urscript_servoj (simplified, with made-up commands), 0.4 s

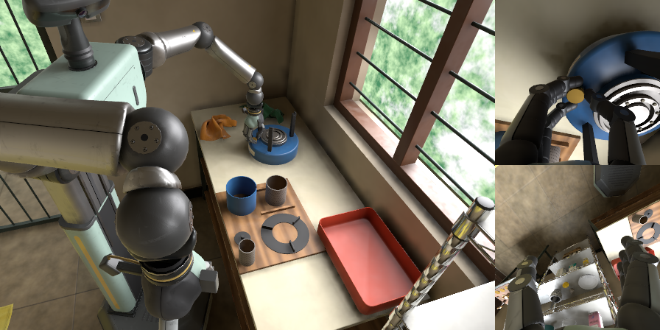R joints -7 139 4 93 -79 48 13, 434 -511 585, 0 0 -100, 0 100 0, 126, tips 0 -75 145, 23 74 147, 0 74 147, -23 74 147. L joints 78 70 -119 79 -49 4 -42, 431 560 87, 1 -1 -100, 79 61 0, 23, tips 0 18 144, 23 -1 142, 0 -22 147, -23 -6 145. Torso joints 869. Base. Camera 552 -708 1089, -9 73 -68, 99 13 1
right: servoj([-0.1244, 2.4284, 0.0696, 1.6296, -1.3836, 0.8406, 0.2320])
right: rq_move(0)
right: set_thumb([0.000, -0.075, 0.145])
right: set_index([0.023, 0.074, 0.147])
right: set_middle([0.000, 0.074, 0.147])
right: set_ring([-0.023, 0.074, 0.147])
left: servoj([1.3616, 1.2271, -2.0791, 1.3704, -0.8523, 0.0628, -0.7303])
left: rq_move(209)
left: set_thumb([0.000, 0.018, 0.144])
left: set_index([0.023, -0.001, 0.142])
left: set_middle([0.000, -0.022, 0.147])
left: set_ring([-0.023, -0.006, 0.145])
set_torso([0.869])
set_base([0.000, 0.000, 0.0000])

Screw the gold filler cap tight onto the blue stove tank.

right: servoj([-0.1220, 2.4263, 0.0692, 1.6327, -1.3834, 0.8386, 0.2335])
left: servoj([1.4167, 1.2170, -2.1675, 1.3750, -0.8196, 0.0883, -1.1069])
left: rq_move(239)
left: set_thumb([0.000, -0.003, 0.135])
left: set_index([0.023, -0.002, 0.141])
left: set_middle([0.000, -0.003, 0.141])
left: set_ring([-0.023, -0.002, 0.143])
set_base([0.000, 0.000, 0.0003])
